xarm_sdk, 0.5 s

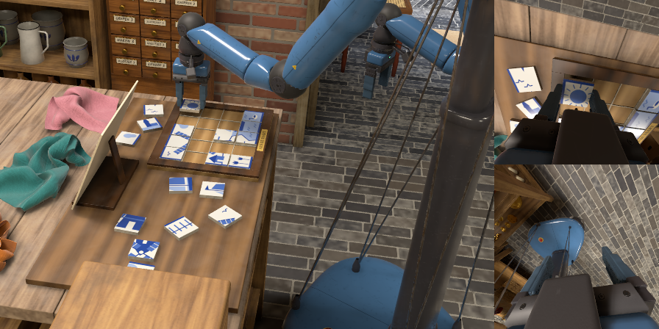R 220 -231 61, 0 0 -100, 0 -100 0, 94. L 585 187 59, 0 0 -100, -89 -45 0, 54. Base. Camera -465 1496 983, 45 -70 -56, -82 -57 5
right.set_servo_cartesian([220.0, -230.5, 61.4, 180.0, 0.0, 0.1])
right.set_gripper_position(850)
left.set_servo_cartesian([585.1, 187.0, 59.0, 179.9, 0.1, -63.0])
left.set_gripper_position(486)
base.move(0.0, 0.0, 0.0)

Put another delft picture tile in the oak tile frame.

right.set_servo_cartesian([219.8, -230.4, 61.5, 180.0, 0.0, 0.1])
left.set_servo_cartesian([585.2, 185.5, 50.3, 179.9, 0.1, -63.0])
left.set_gripper_position(397)
base.move(0.1, -0.2, 0.0)
